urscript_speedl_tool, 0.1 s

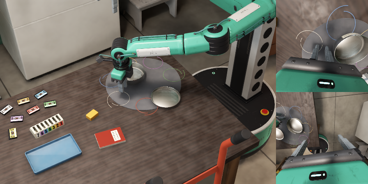R -157 1136 1682, 0 100 0, -60 0 80, 110. L -90 1363 1397, 1 100 0, 38 0 92, 22. Camera 1393, -1 71 71, 100 2 0

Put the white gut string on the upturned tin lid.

speedl(in_tool([0.000, 0.000, 0.000, 0.00, 0.00, 0.00]), a=5) # right
rq_move(0) # right
speedl(in_tool([-0.002, 0.007, 0.025, 0.00, 0.00, 0.00]), a=5) # left
rq_move(203) # left
